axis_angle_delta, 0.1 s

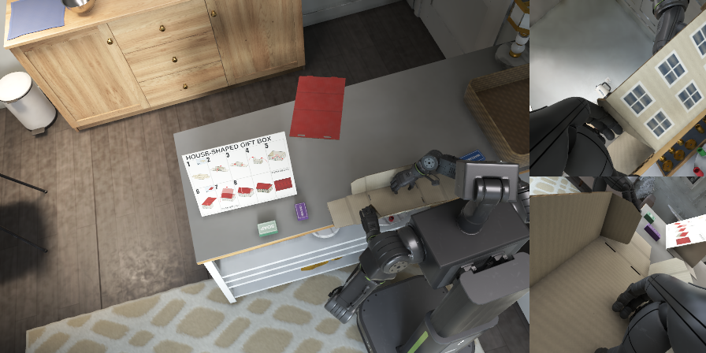R 449 -85 755, 0 0 -100, 12 99 0, 44, tips 13 11 104, 18 68 105, 4 67 105, -11 68 102, -23 70 92. L 373 95 766, 56 -13 -81, -80 15 -58, 49, tips 13 -8 104, 17 -69 105, 4 -71 105, -11 -71 102, -23 -73 91. Base. Camera -323 552 2518, 51 -6 -86, -30 -95 -12

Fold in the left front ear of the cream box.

right position: -0.2 -0.2 -1.1; rotation: -0.92 0.38 0.00 1.5; gripper: 4.9; thumb: 0.0 -0.1 0.0; index: 0.1 0.7 0.0; middle: 0.0 0.1 0.1; ring: 0.0 0.0 0.0; little: 0.0 -0.1 -0.1
left position: -0.9 -3.0 2.1; rotation: -0.43 0.90 -0.05 5.9; gripper: 5.1; thumb: 0.0 0.0 0.0; index: 0.0 -0.3 0.0; middle: 0.0 0.0 0.0; ring: 0.0 0.0 0.0
base: 0.0 0.0 0.0
